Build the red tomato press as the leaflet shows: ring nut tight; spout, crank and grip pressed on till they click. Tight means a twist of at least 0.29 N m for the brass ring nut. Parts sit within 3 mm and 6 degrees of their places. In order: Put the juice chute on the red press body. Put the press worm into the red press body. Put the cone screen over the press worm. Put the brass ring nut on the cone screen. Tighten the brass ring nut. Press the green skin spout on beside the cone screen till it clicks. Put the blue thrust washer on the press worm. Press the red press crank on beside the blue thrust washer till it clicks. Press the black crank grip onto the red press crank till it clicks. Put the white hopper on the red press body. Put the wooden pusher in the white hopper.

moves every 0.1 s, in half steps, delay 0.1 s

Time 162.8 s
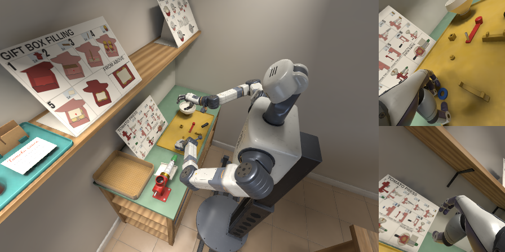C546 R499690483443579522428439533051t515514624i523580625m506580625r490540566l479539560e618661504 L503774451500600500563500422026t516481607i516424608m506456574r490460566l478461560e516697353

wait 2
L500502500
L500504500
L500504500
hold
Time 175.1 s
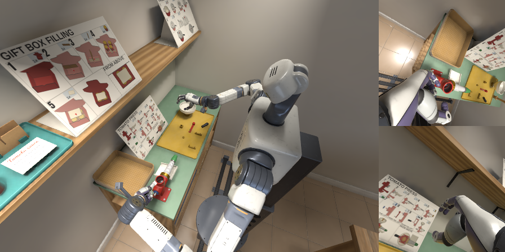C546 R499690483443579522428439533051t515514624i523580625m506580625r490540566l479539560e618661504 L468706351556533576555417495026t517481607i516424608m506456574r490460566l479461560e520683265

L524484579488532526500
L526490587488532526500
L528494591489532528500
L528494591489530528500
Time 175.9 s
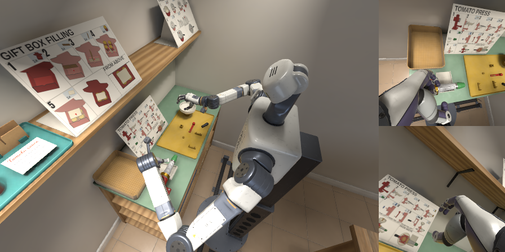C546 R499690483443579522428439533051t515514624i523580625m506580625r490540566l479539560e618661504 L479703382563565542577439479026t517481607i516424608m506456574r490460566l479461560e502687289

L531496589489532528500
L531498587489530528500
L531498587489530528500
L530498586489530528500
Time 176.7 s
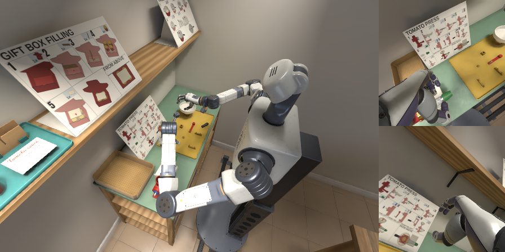C546 R499690483443579522428439533051t515514624i523580625m506580625r490540566l479539560e618661504 L490704413544589507580464452026t517481607i516424608m506456574r490460566l479461560e492683323

L524526555490530529500
L521532548492530530500
L520540542492530530500
L516548534492528530500
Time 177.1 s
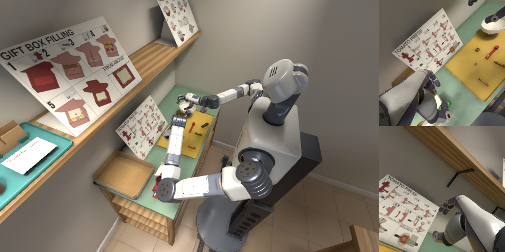C546 R499690483443579522428439533051t515514624i523580625m506580625r490540566l479539560e618661504 L493710423526596494575475438026t517481607i516424608m506456574r490460566l479461560e492682333

L515554526492528530500
L511560519494528529500
L511566515494530529500
L509572509493530532500
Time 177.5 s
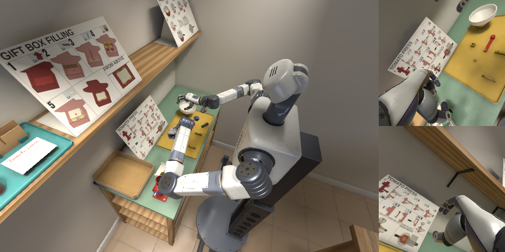C546 R499690483443579522428439533051t515514624i523580625m506580625r490540566l479539560e618661504 L495720428505599485566486426026t517481607i516424608m506456574r490460566l479461560e494683336

L507576505493530532500e507510501
L508576503495530531500e506510499
L506578504494530529500
L507578501494528529500
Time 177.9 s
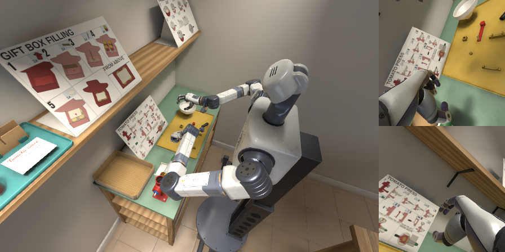C546 R499690483443579522428439533051t515514624i523580625m506580625r490540566l479539560e618661504 L496735429481596482551495414026t517481607i516424608m506456574r490460566l479461560e495685336

L507578501493528532500
L507568501495526527500
L505552502497520521500
L502532499497512512500
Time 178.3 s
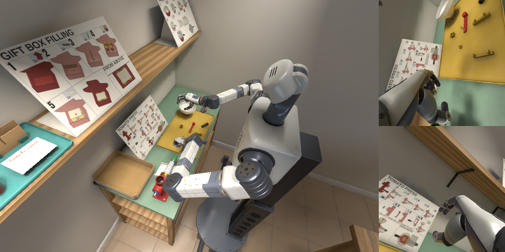C546 R499690483443579522428439533051t515514624i523580625m506580625r490540566l479539560e618661504 L496748429460590484536499407026t517481607i516424608m506456574r490460566l479461560e498688337

L502514499
L500504500
hold
hold
Re505510496
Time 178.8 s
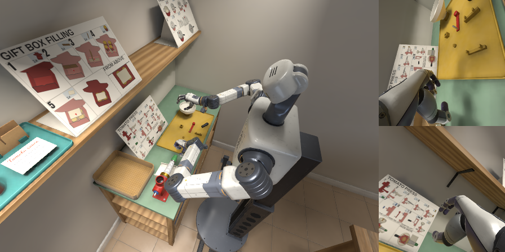C546 R499690483443579522428439533051t515514624i523580625m506580625r490540566l479539560e618661504 L496751429456588484532499405026t517481607i516424608m506456574r490460566l479461560e499689337

Re510534484
Re517554474
Re517566465
Re516570459
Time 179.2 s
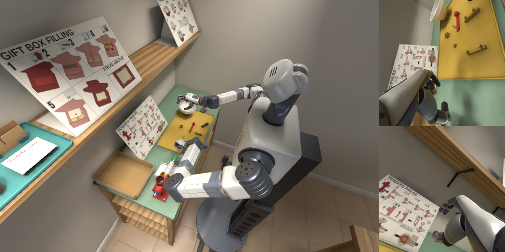C546 R499690483443579522428439533051t515514624i523580625m506580625r490540566l479539560e620669500 L496751430456588484532499405026t517481607i516424608m506456574r490460566l479461560e499689337

Re513578452
Re511582444
Re506584437
Re500582431
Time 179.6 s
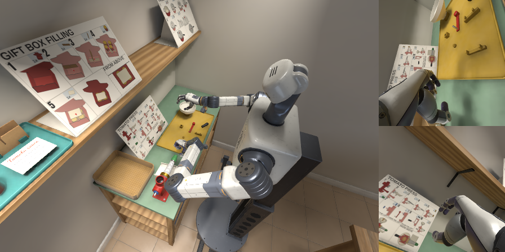C546 R499690483443579522428439533051t515514624i523580625m506580625r490540566l479539560e622684489 L496751430456588484533499405026t517481607i516424608m506456574r490460566l479461560e499689337

Re495582425
Re490580418
Re484574415
Re477570411
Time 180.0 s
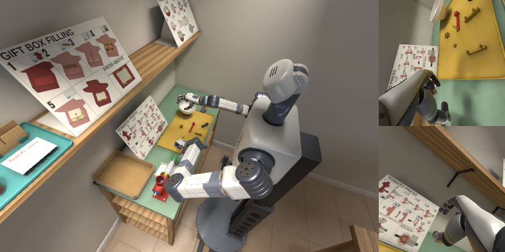C546 R499690483443579522428439533051t515514624i523580625m506580625r490540566l479539560e621699475 L496751430456588484533499405026t517481607i516424608m506456574r490460566l479461560e499689337

Re472564409
R500500500e466560405
Re460554402
Re454546400
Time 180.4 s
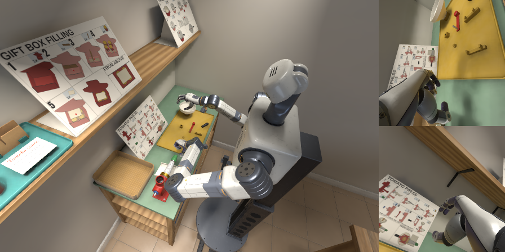C546 R499690483443579522428439533051t515514624i523580625m506580625r490540566l479539560e614710457 L496751430456588484533499405026t517481607i516424608m506456574r490460566l479461560e499689337

Re457534414
hold
hold
hold
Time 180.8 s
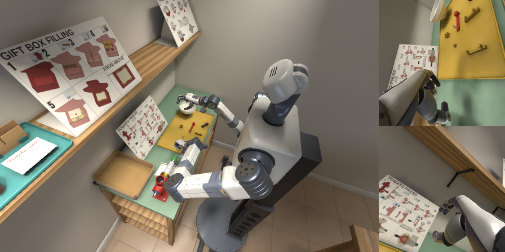C546 R499690483443579522428439533051t515514624i523580625m506580625r490540566l479539560e609715446 L496751429456588484533499405026t517481607i516424608m506456574r490460566l479461560e499689337

hold
hold
B500499500
B500494500
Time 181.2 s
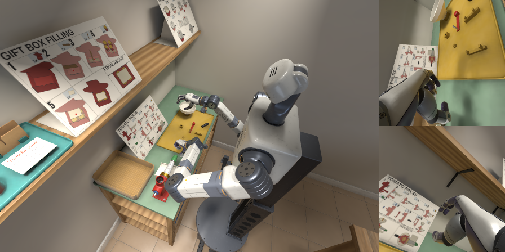C546 R499690483443579522428439533051t515514624i523580625m506580625r490540566l479539560e609715446 L496751430456588484533499405026t517481607i516424608m506456574r490460566l479461560e499689337

B500485500
B500474500
B500464500
B500454500
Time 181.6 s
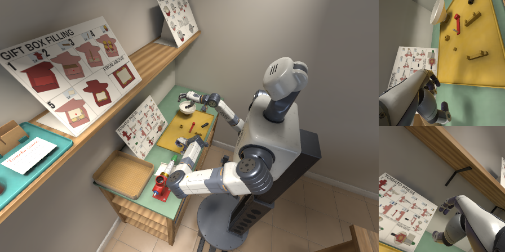C546 R502690491443579522428439533051t515514624i523580625m506580625r490540566l479539560e612715455 L499751438456589485533500405026t517481607i516424608m506456574r490460566l479461560e502689346

B500446500
B500440500
B500436500
B500433500
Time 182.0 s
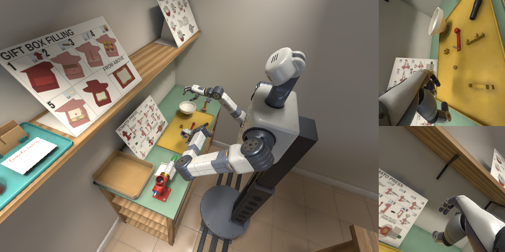C546 R511690514443579522428439533051t515514624i523580625m506580625r490540566l479539560e621715478 L508751461456588484533499405026t517481607i516424608m506456574r490460566l479461560e511689369

B500430499
B500428499
B500430500
B500434500
